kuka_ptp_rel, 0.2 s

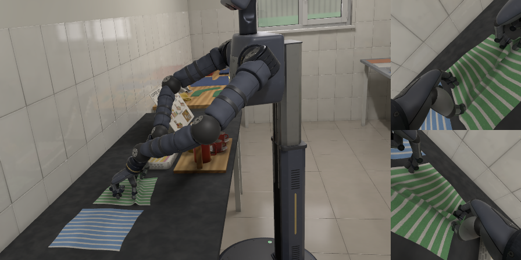R joints 66 17 -111 82 26 -64 105, 553 -51 15, 0 0 -100, 99 -16 0, 0, tips 17 46 119, 23 61 124, 6 58 123, -9 40 59, -21 40 53. L joints 55 33 -85 74 45 -35 33, 612 137 29, 0 -1 -100, -90 43 -1, 48, tips 15 -15 125, 24 -78 125, 6 -79 125, -10 -40 66, -21 -39 59. Torso joints 805. Base. Camera 469 1496 706, -11 -95 -31, -99 14 -8

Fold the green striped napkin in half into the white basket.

R: PTP_REL {A1 -0.03, A2 0.05, A3 0.01, A4 0.15, A5 -0.07, A6 -0.10, A7 0.07}
R: SET_thumb({thumb_x -0.3, thumb_y -2.3, thumb_z 1.6})
R: SET_index({index_x 0.3, index_y 0.2, index_z 1.1})
R: SET_middle({middle_x 0.1, middle_y 0.2, middle_z 1.2})
R: SET_ring({ring_x 0.1, ring_y 0.9, ring_z -1.2})
R: SET_little({little_x -0.2, little_y 0.6, little_z -1.3})
L: PTP_REL {A1 0.06, A2 0.02, A3 0.05, A4 0.19, A5 -0.06, A6 -0.20, A7 0.10}
L: GRIP(53.5)
L: SET_thumb({thumb_x 0.0, thumb_y 1.1, thumb_z 0.0})
L: SET_index({index_x 0.0, index_y -1.4, index_z 0.0})
L: SET_middle({middle_x 0.0, middle_y -1.3, middle_z 0.0})
